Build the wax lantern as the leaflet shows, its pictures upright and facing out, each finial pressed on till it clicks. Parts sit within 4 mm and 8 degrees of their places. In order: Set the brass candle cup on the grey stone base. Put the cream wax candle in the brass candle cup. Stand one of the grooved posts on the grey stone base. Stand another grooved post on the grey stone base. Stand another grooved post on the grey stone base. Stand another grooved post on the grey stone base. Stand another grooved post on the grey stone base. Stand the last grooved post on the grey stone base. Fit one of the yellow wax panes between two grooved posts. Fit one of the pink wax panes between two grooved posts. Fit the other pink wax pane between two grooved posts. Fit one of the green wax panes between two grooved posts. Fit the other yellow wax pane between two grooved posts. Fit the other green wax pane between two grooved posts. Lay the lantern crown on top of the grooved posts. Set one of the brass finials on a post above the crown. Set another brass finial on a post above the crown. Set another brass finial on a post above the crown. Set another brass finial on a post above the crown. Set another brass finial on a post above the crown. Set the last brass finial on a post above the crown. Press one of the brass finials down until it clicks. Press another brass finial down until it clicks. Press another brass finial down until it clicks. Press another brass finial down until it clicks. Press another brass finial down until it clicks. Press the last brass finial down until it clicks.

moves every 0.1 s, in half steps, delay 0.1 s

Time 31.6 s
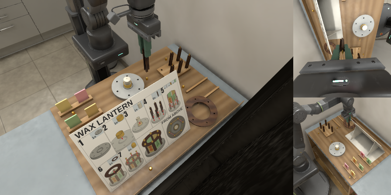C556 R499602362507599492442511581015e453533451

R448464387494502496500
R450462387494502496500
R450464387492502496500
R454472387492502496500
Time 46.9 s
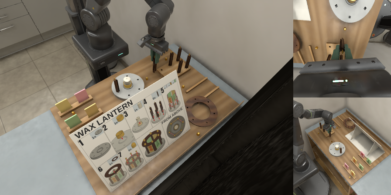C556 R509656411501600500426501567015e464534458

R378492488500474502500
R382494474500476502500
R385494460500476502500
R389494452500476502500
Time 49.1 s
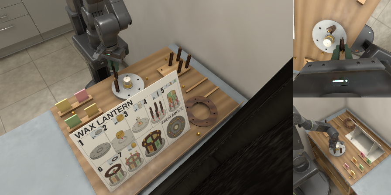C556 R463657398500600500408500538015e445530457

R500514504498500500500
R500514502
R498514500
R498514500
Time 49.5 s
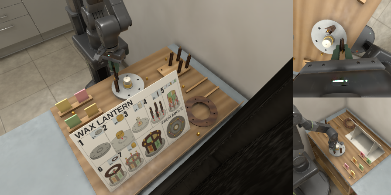C556 R463661398500600499408500538015e447531455

R500514502
R500512502
hold
R500502500
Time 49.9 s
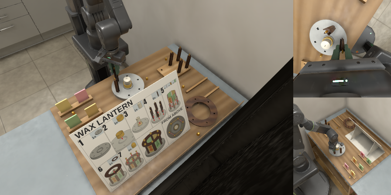C556 R463663398500600499408500538015e448531453

hold
hold
R500500502500500498515
hold
hold
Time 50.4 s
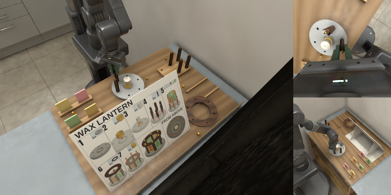C556 R463664398500600499408500538015e448531453

hold
hold
hold
R500478500
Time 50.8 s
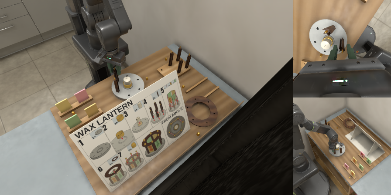C556 R463664399501600499408501538030e448531453

R500442500
R524432512500506500500
R566452531500514500500
R603478544500520500503
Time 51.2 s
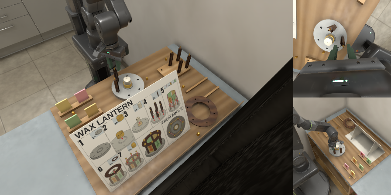C556 R465654399501600499408501540030e444529461

R615488548500524500500
R617490550502524500500
R619492550502524500500
R619492550502524498500
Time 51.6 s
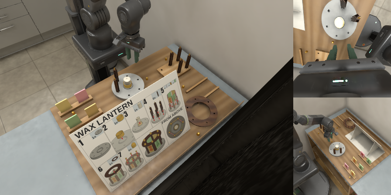C556 R488650409500600499416500554033e448529465

R619492550500526498500
R617492550500526498500
R619492550502524498500
R613494548502522498500
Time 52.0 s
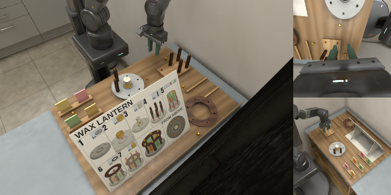C556 R514649420500600499428501569033e458531465

R601498543502520498500
R570508531502516498500
R532522514
R506522502
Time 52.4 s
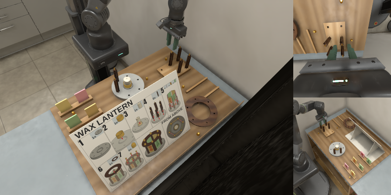C556 R535648429500600500439500579033e470535466

R498512500
hold
hold
hold
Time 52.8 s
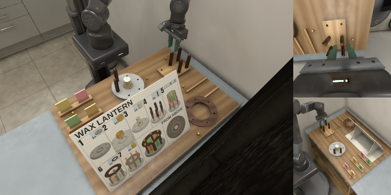C556 R536652429500600500439500579033e472536465

hold
hold
R496498500
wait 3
R498522498
R498544498498500502500
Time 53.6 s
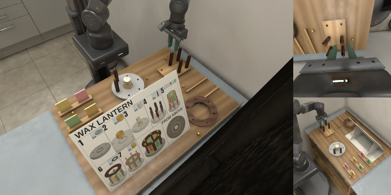C556 R535652429501600500439500579033e472535465

R498554498
R500550500
R498536500
R498518500
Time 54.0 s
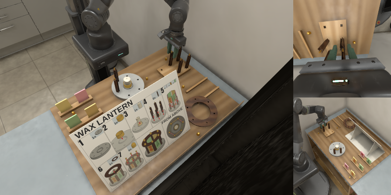C556 R535663429499600500439500579033e479539463

hold
hold
R498498500500500498475
hold
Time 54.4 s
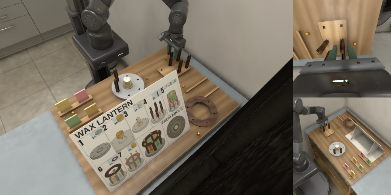C556 R535664429499600499439500579033e480540463

hold
hold
hold
hold
hold
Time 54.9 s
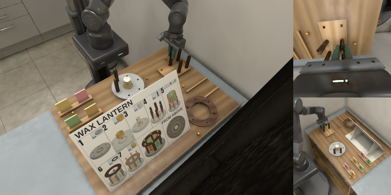C556 R535664429500600500439500579015e480539463

hold
R498474502
R494452496500494500500
R468456472500460500500
R439476447500424500500
R425488431500404500500
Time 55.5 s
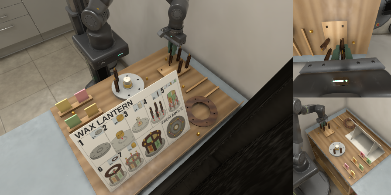C556 R533658427500600499430501571015e475537463

R423492429500398502500
R421494429500394502500
R421494429500394502500
R421494427500394500500
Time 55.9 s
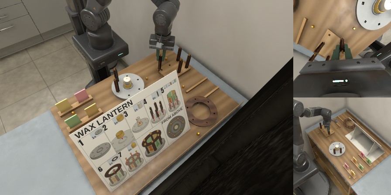C556 R517656411500600500400500505015e467535458

R421494427498394500500
R421494429498394500500
R423494429498394502500
R423494427498394502500
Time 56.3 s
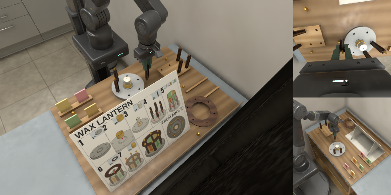C556 R498654394501600500433501426015e459534451

R423494429500396502500
R429498437500406500500
R441504447498420500500
R466514471498452500500
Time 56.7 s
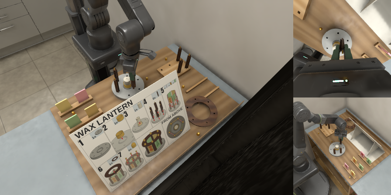C556 R483654379501600501499501400015e456535444

R490520490
R500514502
hold
hold
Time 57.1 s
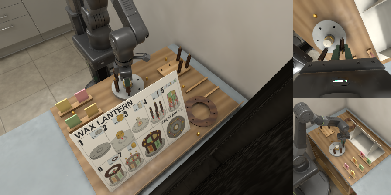C556 R480657377500600500513500401015e456536441

hold
hold
R500500500500498500500
R500502500
R498508502
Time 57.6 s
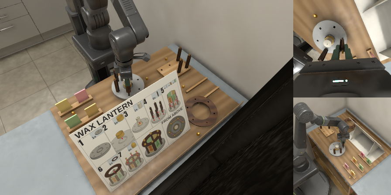C556 R480657377500600500513500401015e457536441

R498514502
R500516502
R500514502
R498514502
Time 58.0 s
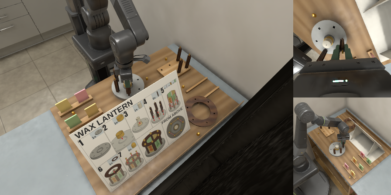C556 R480660377500600500513500401015e458537440

R498514502
R500512502
R500508502
hold
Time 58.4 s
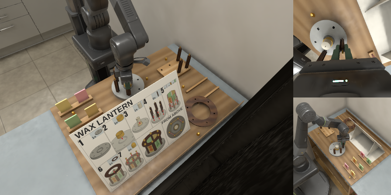C556 R480663377500600500513500401015e459538438

hold
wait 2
R498500500500500500515
hold
hold
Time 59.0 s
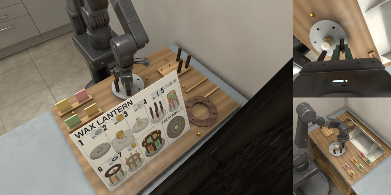C556 R480663377500600500513500401015e459538438

R500500502
hold
hold
R498478502
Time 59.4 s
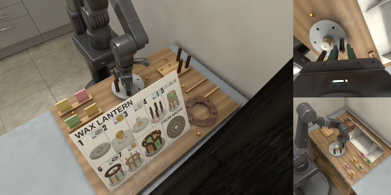C556 R480664377500600500513500401030e459538438

R498440502
R522430516500496500500
R563454539500486500500
R595478555500480502503
